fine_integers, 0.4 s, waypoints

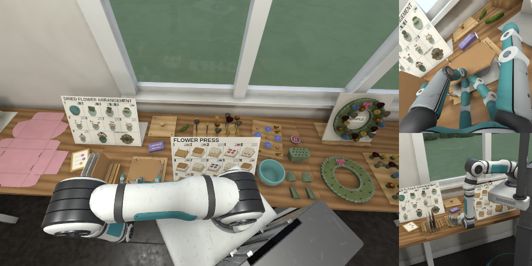R 423 242 77, 79 -51 -34, -28 19 -94, 5, tips 0 -9 146, 98 -32 141, 7 9 148, -7 9 148, -89 -29 145. Base. Camera 3 153 942, 49 -30 -82, -52 -86 0
42256,24203,7665,-10481,19366,-13550,543,0,-935,14605,9808,-3184,14109,719,910,14801,-684,885,14829,-8913,-2893,14465,0,0,0

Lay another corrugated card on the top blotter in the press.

41914,24410,6065,-10447,19471,-13625,1336,0,-1358,14584,10008,-3291,14026,936,1216,14770,-897,1194,14794,-9237,-3004,14353,42,-5,8
